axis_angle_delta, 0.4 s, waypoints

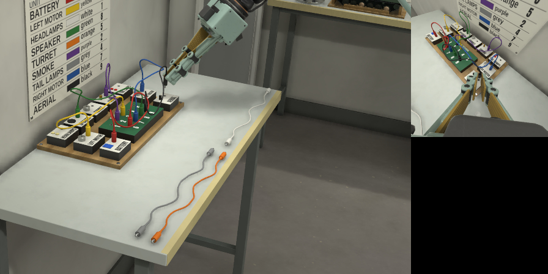R 945 -493 880, 51 42 -75, 64 -77 0, 11. Camera 310 1178 1577, 27 -86 -44, -94 -34 8

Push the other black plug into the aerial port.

position: 0.0 0.0 -0.3; rotation: -0.60 0.80 -0.08 0.4; gripper: 0.0
